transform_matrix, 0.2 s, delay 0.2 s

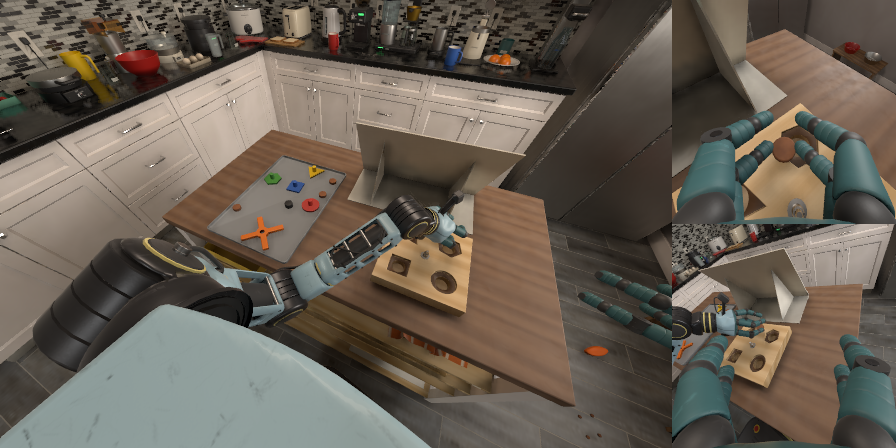R 464 -240 1113, 64 60 -47, 53 -80 -29, 112, tips 19 -66 131, 19 66 131, -19 66 131, -19 -66 131. L 585 6 966, 70 -39 -60, -49 -87 0, 21, tips 19 19 131, 19 -19 131, -19 -19 131, -19 20 132. Base. Head 35 51. Camera 115 42 1433, 51 36 -78, 57 -82 0
right matrix: 0.551 0.531 0.644 0.464 0.064 -0.796 0.602 -0.240 0.832 -0.290 -0.473 1.113; gripper: 0.112; thumb: 0.019 -0.066 0.131; index: 0.019 0.066 0.131; middle: -0.019 0.066 0.131; ring: -0.019 -0.066 0.131
left matrix: 0.520 -0.490 0.699 0.585 -0.293 -0.872 -0.393 0.006 0.802 0.000 -0.597 0.966; gripper: 0.021; thumb: 0.019 0.019 0.131; index: 0.019 -0.019 0.131; middle: -0.019 -0.019 0.131; ring: -0.019 0.020 0.132
base: 0.000 0.000 0.000
head: 0.612 0.890

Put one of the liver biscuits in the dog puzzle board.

right matrix: 0.550 0.532 0.644 0.464 0.065 -0.796 0.602 -0.240 0.833 -0.289 -0.472 1.113
left matrix: 0.493 -0.562 0.665 0.589 -0.330 -0.827 -0.455 -0.026 0.805 0.004 -0.593 0.948; gripper: 0.022; middle: -0.019 -0.013 0.129; ring: -0.019 0.013 0.130
